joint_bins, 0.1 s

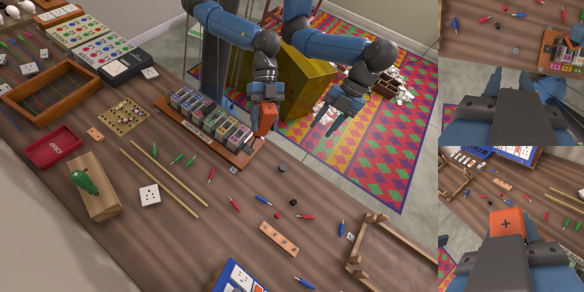R joints -49 31 70 -29 -60 38, 598 230 1037, 74 20 -64, 26 -96 1, 46. L joints 31 20 97 22 -103 -53, 553 406 1031, 37 -21 -90, -49 -87 0, 40. Torso joints 782. Base. Camera 1002 107 1529, -53 1 -85, -16 98 11

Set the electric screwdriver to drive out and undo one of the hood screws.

128 128 129 128 127 128 98 128 128 128 128 128 128 109 128 128 128 128
